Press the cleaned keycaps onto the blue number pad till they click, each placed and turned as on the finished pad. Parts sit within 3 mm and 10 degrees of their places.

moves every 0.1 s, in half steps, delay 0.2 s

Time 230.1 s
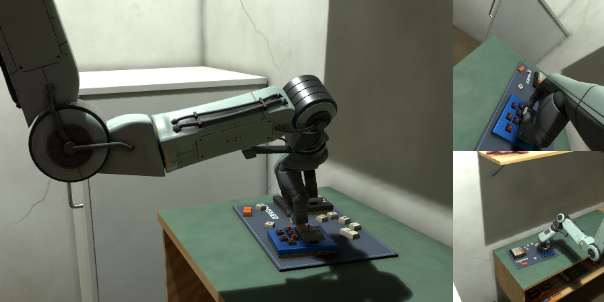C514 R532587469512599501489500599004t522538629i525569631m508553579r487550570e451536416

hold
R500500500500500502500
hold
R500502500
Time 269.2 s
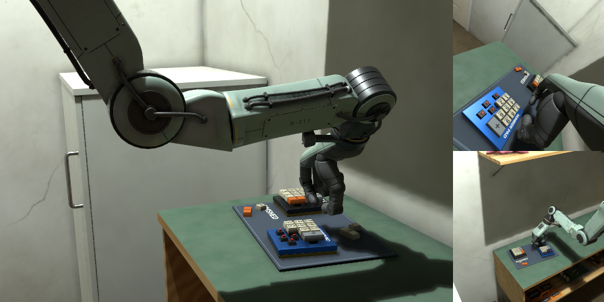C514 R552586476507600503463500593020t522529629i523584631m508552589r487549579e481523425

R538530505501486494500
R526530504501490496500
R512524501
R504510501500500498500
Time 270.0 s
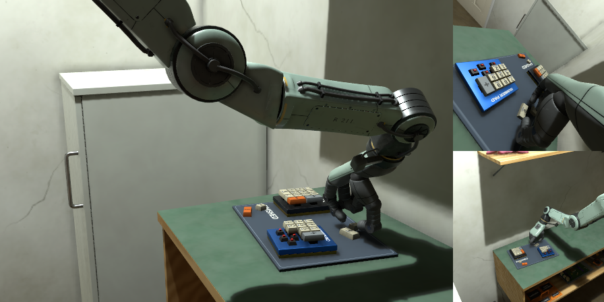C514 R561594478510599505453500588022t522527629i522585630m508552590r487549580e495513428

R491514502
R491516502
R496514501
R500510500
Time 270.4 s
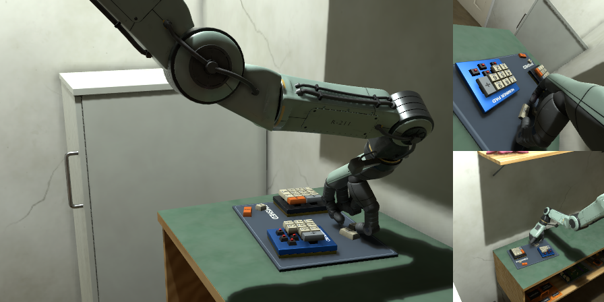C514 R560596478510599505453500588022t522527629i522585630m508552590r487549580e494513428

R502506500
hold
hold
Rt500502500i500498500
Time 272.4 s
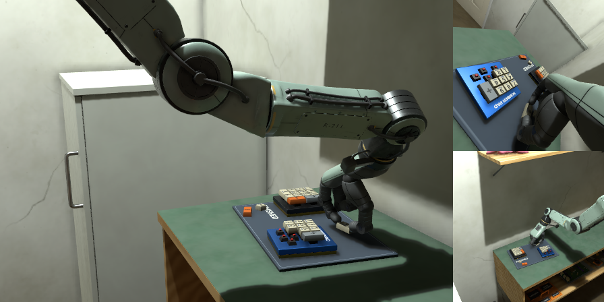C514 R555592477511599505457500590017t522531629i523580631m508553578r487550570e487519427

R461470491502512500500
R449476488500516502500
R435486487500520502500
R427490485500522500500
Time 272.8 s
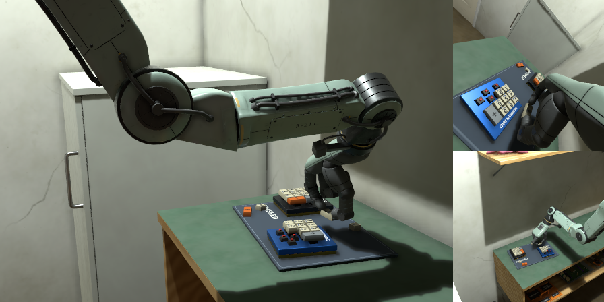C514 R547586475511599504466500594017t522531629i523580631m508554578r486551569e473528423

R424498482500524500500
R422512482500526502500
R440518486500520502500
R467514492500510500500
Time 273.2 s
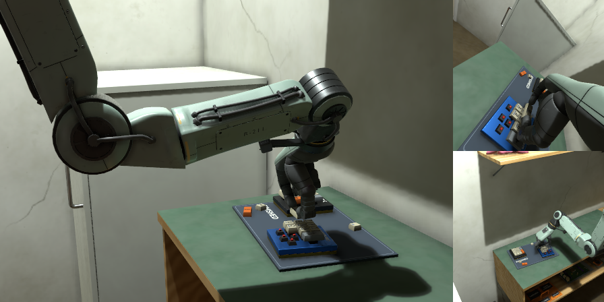C514 R530586471512599502484500599017t522531629i523580631m508554578r486551569e452536417

R488508497500504500500
hold
R500502500
hold
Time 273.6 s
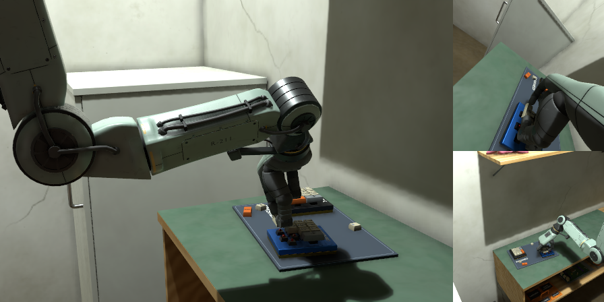C514 R526588470512599501489500599017t522531629i523580631m508554578r486551569e445537415

hold
R500502500
R502506499500502500500
R502510499
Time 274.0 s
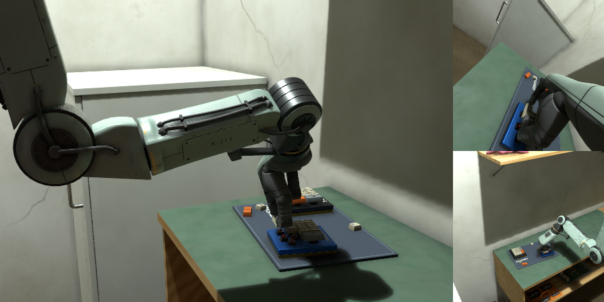C514 R526588470512599501489500599017t522531629i523580631m508554578r486551569e446537415

R500512500
R500510500
R502508500
R502506500
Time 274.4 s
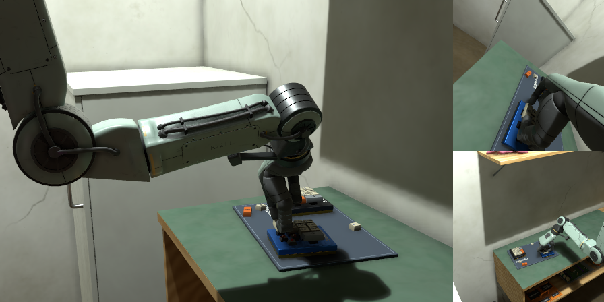C514 R526590470512599501490500599017t522531629i523580631m508554578r486551569e445537415

hold
hold
Rt500502499i501497499
Rt500501500i500499500
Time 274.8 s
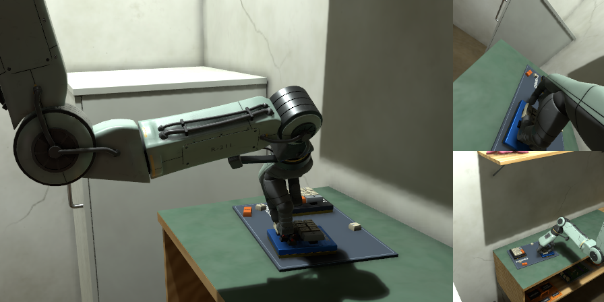C514 R526591470512599501490500599017t522531629i523580631m508554578r486551569e446537415

Rt500499500i500501500
hold
Rt500498500i500502500
Rt500498500
Rt500497500i499503500m500499503r500499503
Rt500499500m500499507r500499506
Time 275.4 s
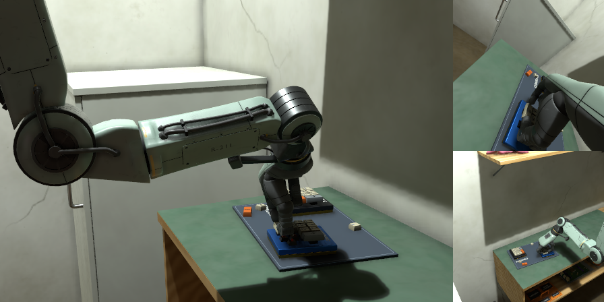C514 R526591470512599501490500599020t522529629i523582631m508554578r486550569e446537415

Rm500500507r501499507
Rm500500507r501499506
Rm500500505r500499505
R500498500
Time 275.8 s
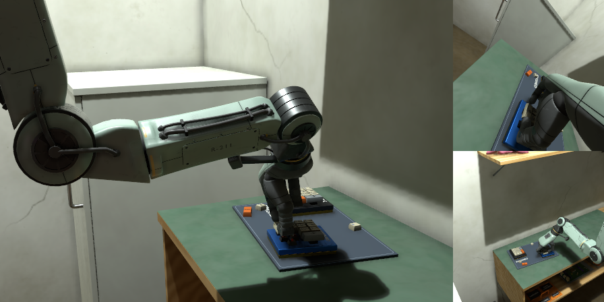C514 R526591470512599501490500599022t522528629i522584631m508553586r487549576e446537415

R500496502m500500502
R498494508500498500500
R496492524500492500500
R494492552500482500500
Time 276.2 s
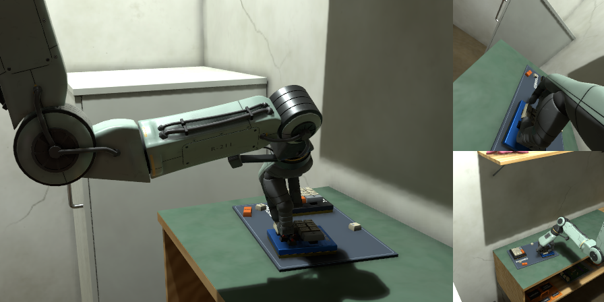C514 R526590471512599501489500599022t522528629i522584631m508553589r486548579e446537416

R491492582500474500500i501497500
R489496606500468500500i501494500
R488502614500466502500
R488506614501464502500i501495500
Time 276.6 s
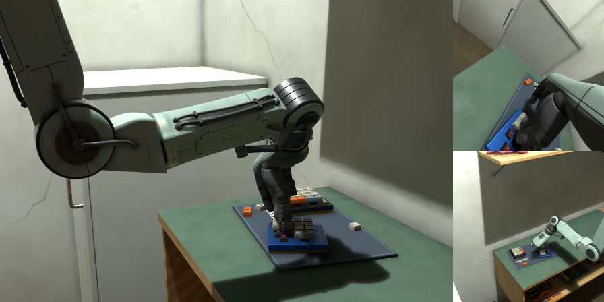C514 R524589487511599503471501596020t522528629i523581631m508553589r486548579e454535422

R487510608502464500500t500502499i500499499
R488514596502468500500t500500499i500499500
R492516580502476500500t500503500i500498500
R494514550502486500500t500504500
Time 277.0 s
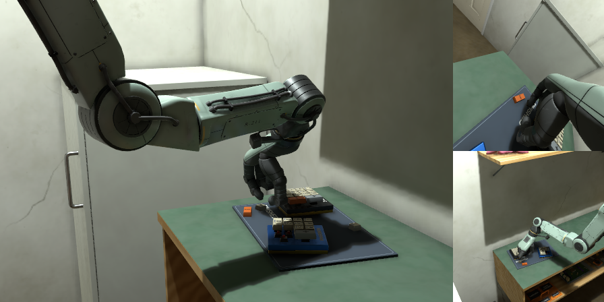C514 R522591511509599505447501585017t523529628i524578630m508553589r486548579e466528436

R497510522502492499500
R499504506t500505500
Rt500504500
hold
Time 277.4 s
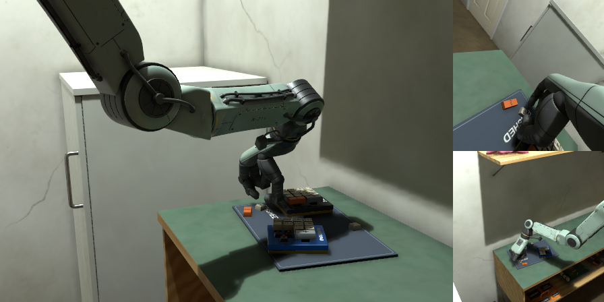C514 R521594518509599506441501580012t523533628i524576631m508553589r486548579e470525441

Rt500500499i500497499m500500499r500500499
R500504500t500501500i500499500m499500500r501500500
R494510499t499500500i500499500
R490514500t500499501i500501501m500500501r500500501
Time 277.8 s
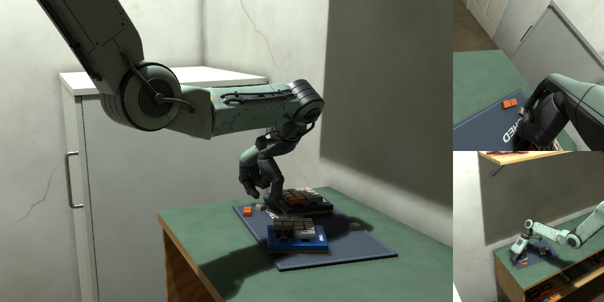C514 R521594518510599507441500581008t523536628i524574630m508552589r486548579e470525441

R494516501t500501500i500501500
R498514500
R500510500
R500506500
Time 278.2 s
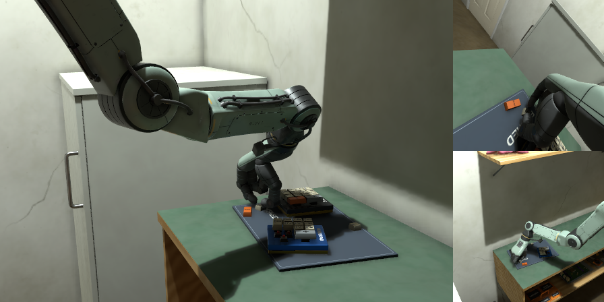C514 R520597518509599506441500581008t522537629i524575631m508552590r486548580e469525441

hold
hold
Rt500502500i500498500
Rt500504500i501495500
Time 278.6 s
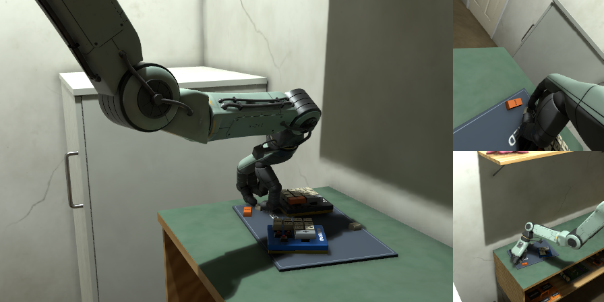C514 R520598518510599507441500581008t523537628i524575630m508552590r486548580e469525441

hold
Rt499503500i500495500
Rt500499500i500499500
Rt500501498i500497498m500500498r500500498
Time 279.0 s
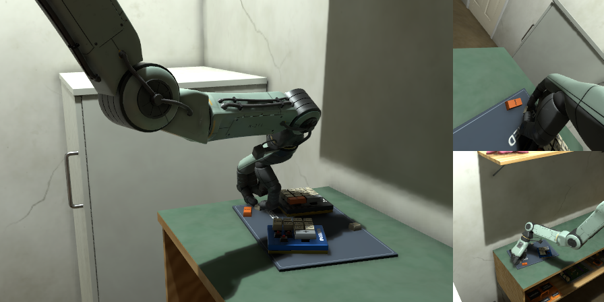C514 R520598518510599507441500581003t522540629i524571631m508552590r486548580e469525441

Rt501502498m500499496r500500496
Rt501504498i501496498
Rm500500496r500500496
Rt500504499m500500496r500500497
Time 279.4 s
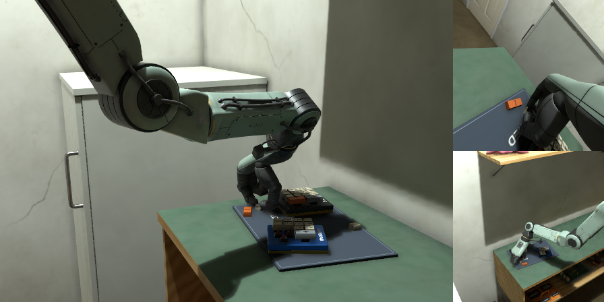C514 R520598518510599507441500581003t522539628i524570630m508552586r486548576e469525441

Rm500500496r500500497
R500498498500498500500m500500496r500501497
R500490490500494500500m500500496r500501497
R500478473500484500500
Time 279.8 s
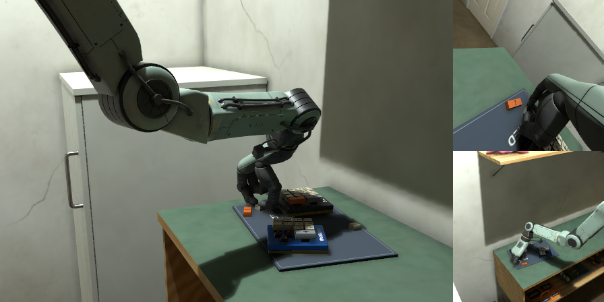C514 R520598518509599507440500580003t522539628i525570630m508552581r486549573e470525441

R499472442500466500500m500501498r500501498
R499478418500452502500
R499496407500448502500
R499512418498452501500
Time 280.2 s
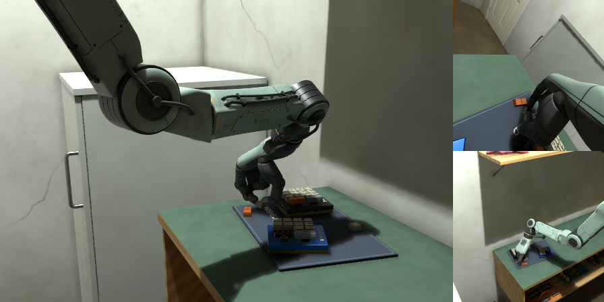C514 R519593504507599510420500560003t522539628i525570630m508553578r486550570e471525438

R498518446498466501500
R498514475498482501500
R498508489
hold
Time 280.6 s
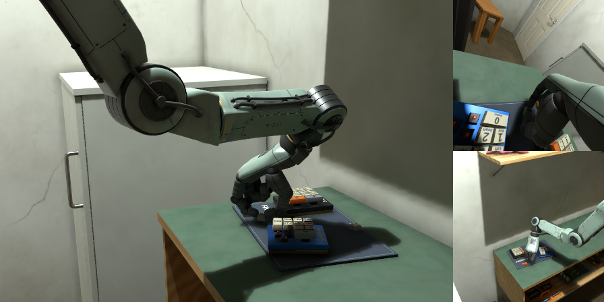C514 R519596494505599511409500542003t522539628i525570630m508553578r486550570e473525436

hold
R502502500
R502506500
R500506502
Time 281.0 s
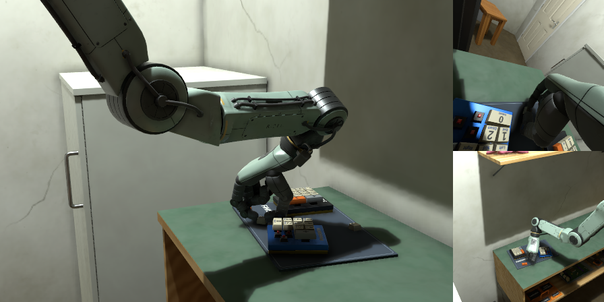C514 R519596493504599510409500542003t522539628i525570630m508553578r486550570e473525436

R500506502
R500506500
hold
hold
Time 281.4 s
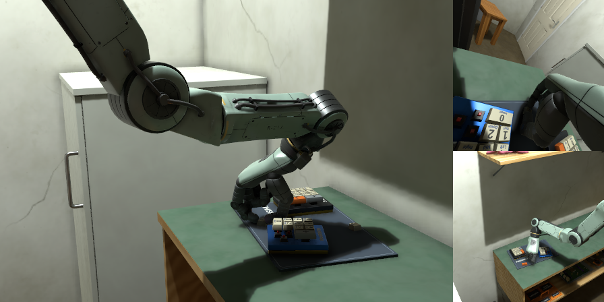C514 R519598494504599510409500542003t522539628i525570630m508553578r486550570e474524437

hold
Rt500502499i500498499
Rt501500500i500499500
Rt500499500i500501500
hold
Rt500498500i500502500
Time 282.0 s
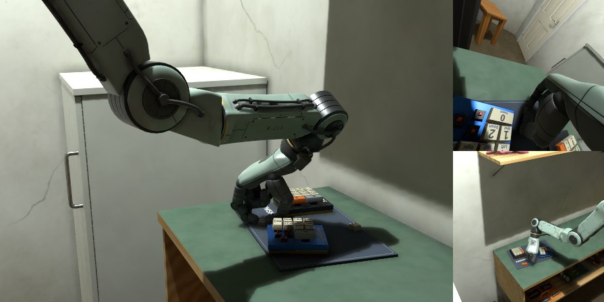C514 R519598493505599510409500542003t523539628i525570631m508553578r486550570e474524437

Rt500497500i499505500m500499505r500499504
Rt500498500m500500507r500499506
Rm500500507r500499507
Rm500500506r500499506
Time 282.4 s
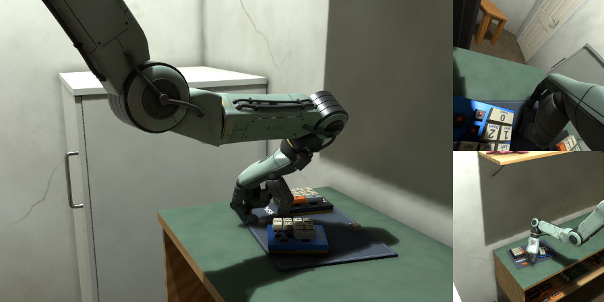C514 R519598493505599510409500542008t522537628i524575630m508552582r486549573e474524437

Rm500500504
R500494500500502500500m500500503
R500486500500508500500r500500501
R500478500498522500500
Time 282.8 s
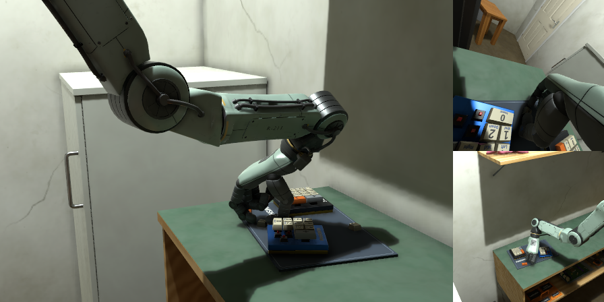C514 R519597493505599510410500543009t522536628i524576630m508552588r487548579e474525437

R500470498498540501500
R500470498497558503500
R502476499497570503500
R502486499497576505500
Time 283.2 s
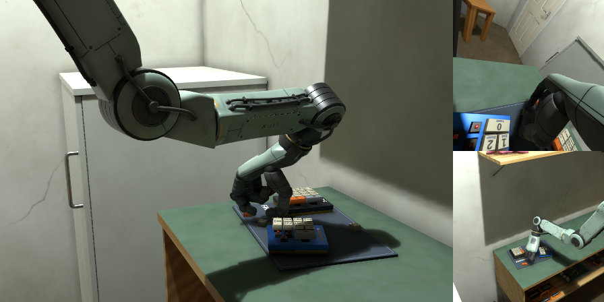C514 R519592493506600507422500562009t522536628i524576630m508552589r487548580e467529431

R502496499497578505500
R504502499499578506500
R504508499501578504500
R502512499501574504500
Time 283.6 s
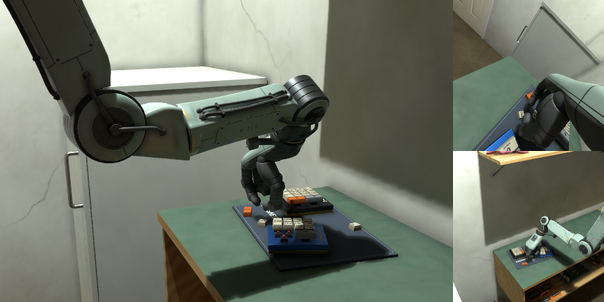C514 R520590493503600501476500597009t522536628i524576630m508552589r487548580e454534424

R500516498501564504500
R502516499500546502500
R502514499500526500500
R500508500500512498500
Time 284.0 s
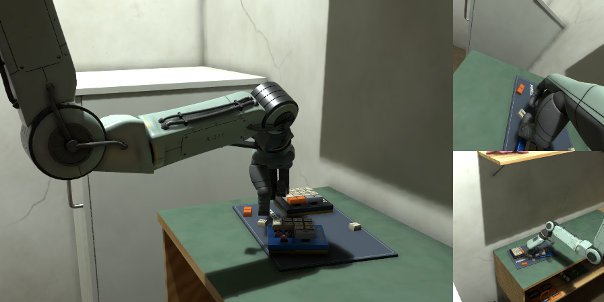C514 R520592492500600500521500598009t522536628i524576630m508552589r487548580e444537419

hold
R500500500500500500500
hold
hold
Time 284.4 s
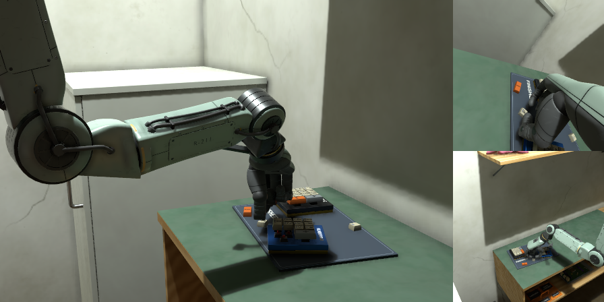C514 R520593492500600500529500596009t522536628i524576630m508552589r487548580e442537418

R497508503
R494516507
R494518507
R497514503
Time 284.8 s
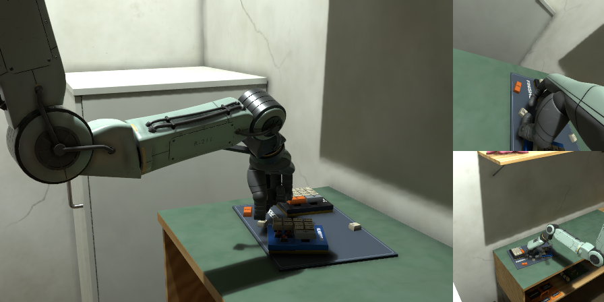C514 R520595493500600500529500596009t522536628i524576630m508552589r487548580e442537418

R500510500
R500506500
hold
hold
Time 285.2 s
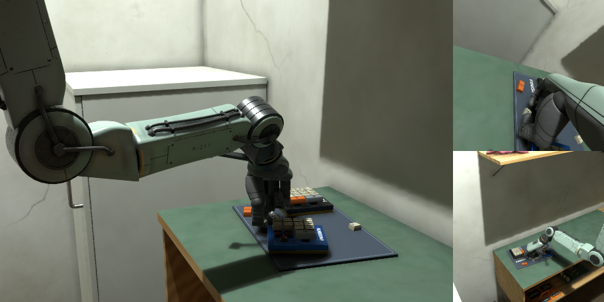C514 R520598493500600500529500596009t522536628i524576630m508552589r487548580e442537418

R500500500t500501500i500498500
Rt500505500i500495500
hold
Ri501495500
Ri501495500
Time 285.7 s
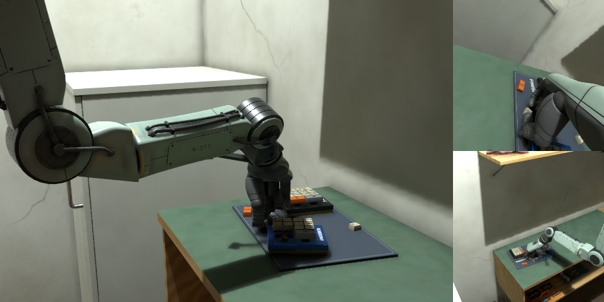C514 R520598493500600500529500596003t522540628i524572631m508552589r487548580e442537418

Rt500497500i500499499
Rt500500499i500497498m500500497r500500497
Rt500501498i500498498m500500496r500500496
Rt501504499i501496499
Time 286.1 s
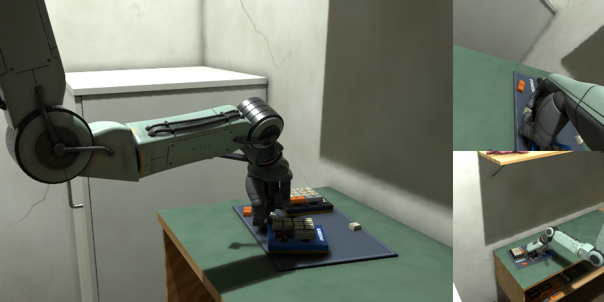C514 R520598493500600500529500596003t522539628i524570630m508552587r487548578e442537418

Rm500500496r500500497
Rt500504499m500500496r500500497
Rm500500496r500500497
Rm500500496r500501497
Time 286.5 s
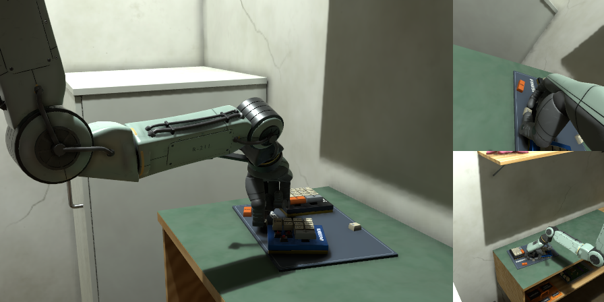C514 R520598493500600500529500596003t522539629i525569631m508552582r487548574e442537418

R500498500r500501497
R501486494m500501497
R506472485500498500500r500501498
R514458466500494500500
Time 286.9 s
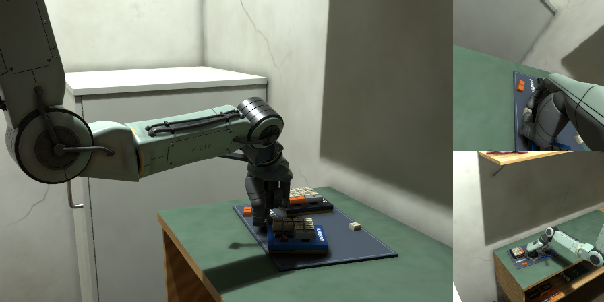C514 R520596493500600500529500596003t522539629i525569631m508553579r487549570e442537418

R521450445500490500500
R527460428500488500500
R531478419500488502500
R530494425498488501500
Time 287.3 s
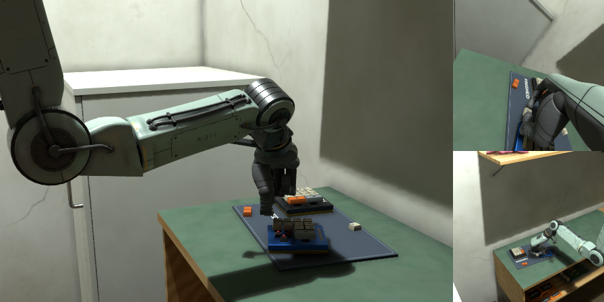C514 R524587482501600501522499597003t522539629i525569631m508553578r486550569e443537417

R527504438498490501500
R515508460498494501500
R509506479498496500500
R504504493
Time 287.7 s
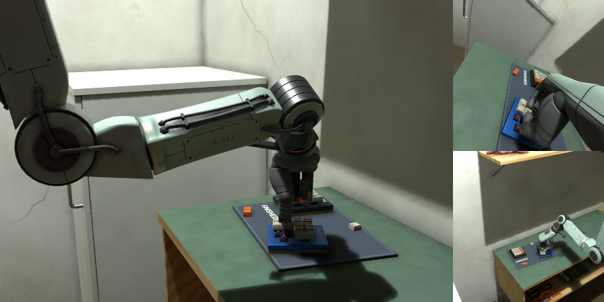C514 R529587468500600501516500599003t522539629i525569631m508553578r486550569e447537415

hold
hold
hold
R500502500
R500504500500502500500
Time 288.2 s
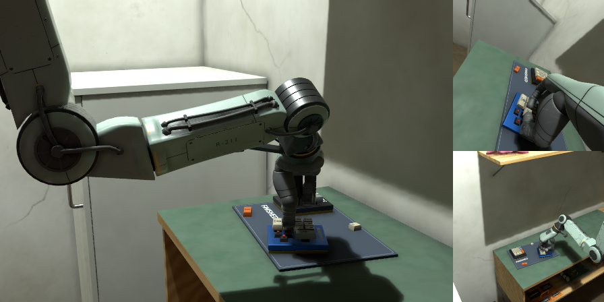C514 R529588467500600500515500599003t522539629i525569631m508553578r486550569e447537415

R500508500
R500510500
R500508502
R500504502
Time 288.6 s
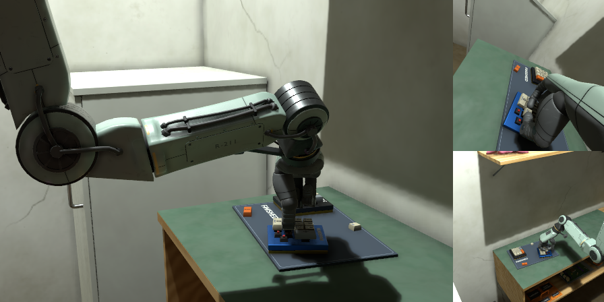C514 R529589467500600500515500599003t522539629i525569631m508553578r486550569e447537415

R500502500
hold
hold
Rt501503499
Rt500501500i500499500
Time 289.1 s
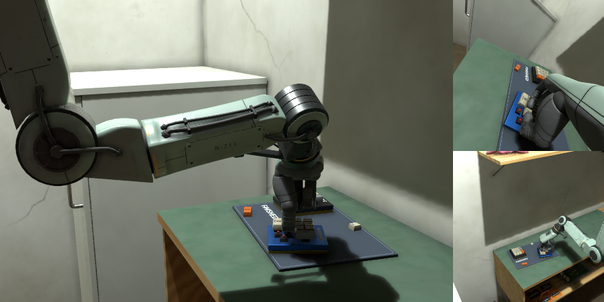C514 R529590468500600500515500599003t522539629i525569631m508553578r486550569e447537415

Rt500499500i500501500
hold
Rt500498500i500502500
Rt500496500i499506500m500499505r500499504
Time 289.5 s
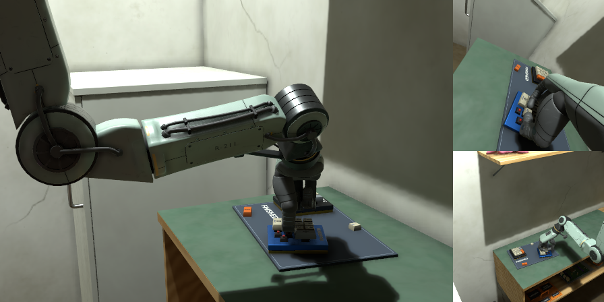C514 R529590468500600500515500599004t522538629i525570631m508553578r486550569e447537415

Rt500497500i499506500m500500507r500499507
Rt500499500m500500507r500499507
Rm500500506r500499506
Rm500499505
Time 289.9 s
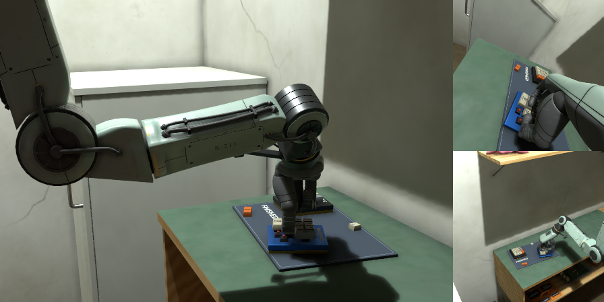C514 R529590468500600500515500599010t522535629i524576631m508553584r487549576e447537415

R502498500r500500502
R509492504500498500500
R520488511500496500500
R547484525500492500500
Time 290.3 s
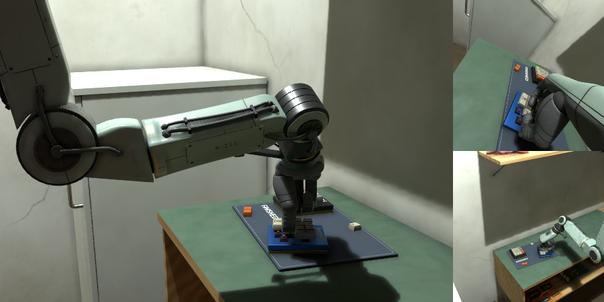C514 R530589468500600500515500599010t522536629i524576631m508552589r487548579e448536415

R573482538500488500500
R585490542500486500500
R581502541500486500500
R575506538500488500500
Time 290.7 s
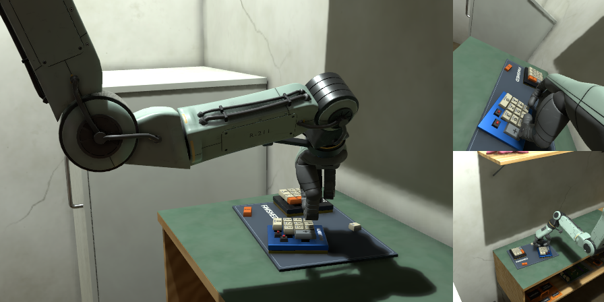C514 R544586475500600500506500600010t522536629i524576631m508552589r487548579e465531421

R565512532500490498500
R553518527500492498500
R546520523500492498500
R541518520500494498500
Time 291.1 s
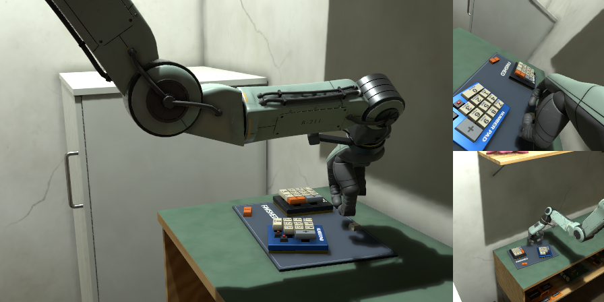C514 R560590483499600500497500600010t522536629i524576631m508552589r487548579e484521427

R527520515502496499500
R515516508
R506508501
hold
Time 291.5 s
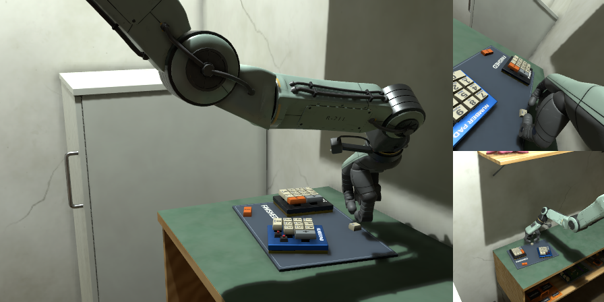C514 R566593486500600500494500600010t522536629i524576631m508552589r487548579e494513431

hold
R495508503
R494514507
R495516505
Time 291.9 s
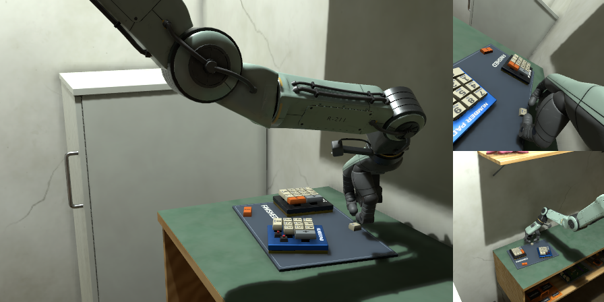C514 R565595486500600501495499600010t522536629i524576631m508552589r487548579e494513431

R497514503
R498510501
R500506500
hold
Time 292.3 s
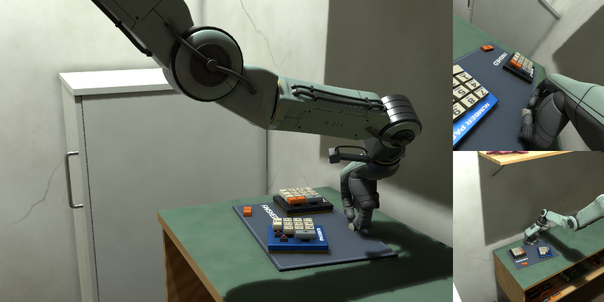C514 R565597487500600501495499600010t522536629i524576631m508552589r487548579e494513431

hold
Rt500502500i500498500
Rt500505500i500495500
Ri500495500
Ri500495500
